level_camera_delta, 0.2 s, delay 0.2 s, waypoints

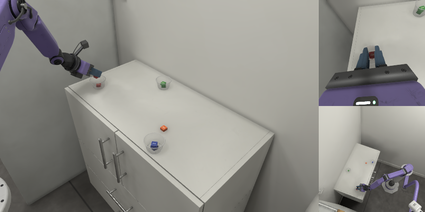R -274 534 938, 44 66 61, 81 0 -59, 20. Camera 1415, 0 61 79, 100 0 0

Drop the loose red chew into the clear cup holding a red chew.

R500525510500501500498
